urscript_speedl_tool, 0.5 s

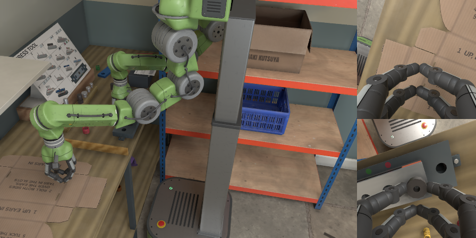R -229 896 1197, 0 100 0, -45 0 -89, 22, tips 19 -18 146, 18 20 146, -18 5 145, -18 -6 145. L -363 835 746, 0 100 0, -97 0 -23, 0, tips 18 10 146, 18 -3 146, -18 -6 146, -18 7 146. Base. Camera 985, 2 62 79, 100 -3 0

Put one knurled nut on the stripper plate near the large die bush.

speedl(in_tool([0.018, -0.031, 0.001, 0.00, 0.00, 2.09]), a=5) # right
rq_move(240) # right
set_thumb([0.000, 0.000, 0.000]) # right
set_index([0.000, 0.000, 0.000]) # right
set_middle([0.000, 0.000, 0.000]) # right
set_ring([0.000, 0.000, 0.000]) # right
speedl(in_tool([0.000, 0.000, 0.000, 0.00, 0.00, 0.00]), a=5) # left
rq_move(255) # left
set_thumb([0.000, 0.000, 0.000]) # left
set_index([0.000, 0.000, 0.000]) # left
set_middle([0.000, 0.000, 0.000]) # left
set_ring([0.000, 0.000, 0.000]) # left
set_base([0.000, 0.000, 0.000])
